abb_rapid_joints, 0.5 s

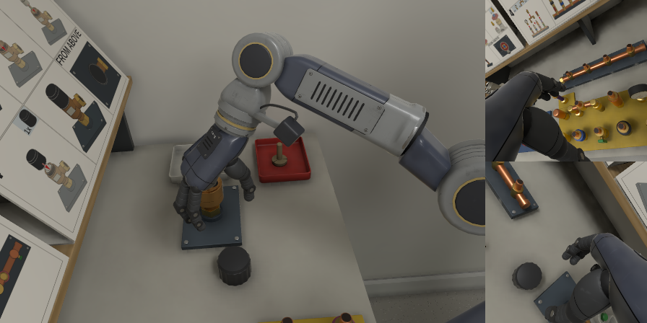R joints 12 30 34 83 5 -89 -51, 485 -417 135, -14 -3 -99, 98 11 -14, 72, tips 15 3 125, 23 90 126, 7 90 125, -10 40 66, -22 39 59. L joints -71 35 31 104 -40 -98 21, 425 -52 263, 0 0 -100, -100 0 0, 96, tips 15 12 123, 21 -106 124, 4 -106 125, -13 -107 122, -28 -104 102. Torso joints 673. Base. Camera 582 4 591, -23 -73 -65, -94 35 -6
T_ROB_R: MoveAbsJ [11.6,30.3,34.1,83.0,5.2,-89.3,-50.6], vmax, fine, tool0;
T_ROB_R: g_MoveTo 72.3;
T_ROB_R: Set_thumb [15.0,3.0,124.5];
T_ROB_R: Set_index [23.4,90.2,125.7];
T_ROB_R: Set_middle [6.8,90.3,125.1];
T_ROB_R: Set_ring [-9.8,40.0,66.1];
T_ROB_R: Set_little [-21.8,39.2,59.3];
T_ROB_L: MoveAbsJ [-71.0,34.6,30.8,103.8,-40.2,-98.3,21.2], vmax, fine, tool0;
T_ROB_L: g_MoveTo 96.0;
T_ROB_L: Set_thumb [15.0,12.0,123.1];
T_ROB_L: Set_index [21.1,-105.7,124.2];
T_ROB_L: Set_middle [4.0,-106.2,125.3];
T_ROB_L: Set_ring [-12.5,-106.9,121.5];
T_ROB_L: Set_little [-28.2,-104.4,102.2];
Set_torso [673.1];
Set_base [0.0,0.0,0.0];

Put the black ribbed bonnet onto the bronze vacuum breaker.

T_ROB_R: MoveAbsJ [9.8,27.6,32.6,79.6,7.2,-86.9,-53.9], vmax, fine, tool0;
T_ROB_R: Set_thumb [15.1,3.1,124.5];
T_ROB_R: Set_index [23.3,90.4,125.7];
T_ROB_R: Set_middle [6.7,90.5,125.1];
T_ROB_R: Set_ring [-9.9,40.0,66.2];
T_ROB_R: Set_little [-21.5,39.8,59.1];
Set_base [0.1,0.0,0.0];
